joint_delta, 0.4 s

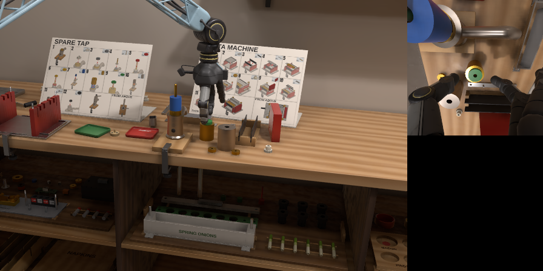R joints 31 55 -13 69 13 57 -47, 725 -516 93, 1 -1 -100, 100 3 1, 70, tips 0 -47 176, 30 124 157, 0 46 178, -30 125 157. Torso joints 557. Camera -794 -851 600, 91 21 -35, 23 -97 3

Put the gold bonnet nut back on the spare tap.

R502514503500501486499490t500505500i500500500m500495500r500500500
